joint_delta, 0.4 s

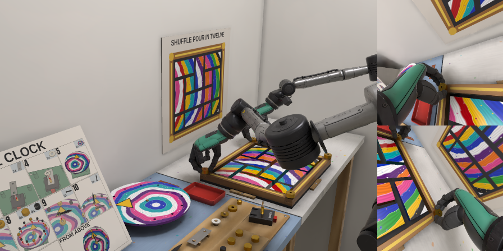R joints 70 51 -83 82 79 -37 -3, 590 -217 44, 3 2 -100, 84 54 4, 16, tips 15 31 124, 24 60 125, 7 64 126, -10 43 56, -22 42 51. L joints 62 26 -73 80 23 -81 83, 599 122 44, 3 1 -100, -88 -47 -3, 16, tips 16 -30 124, 24 -62 125, 6 -61 125, -10 -43 56, -22 -42 51. Torso joints 302. Base. Camera 7 1138 574, 51 -80 -32, -84 -55 1

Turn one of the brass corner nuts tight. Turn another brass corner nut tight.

R504505490526406497634485t505528489i498487495m498484493r500500500l501500500 L498522500520512537454485t499473489i497514495m499513494r500500500l500500500 B500500500
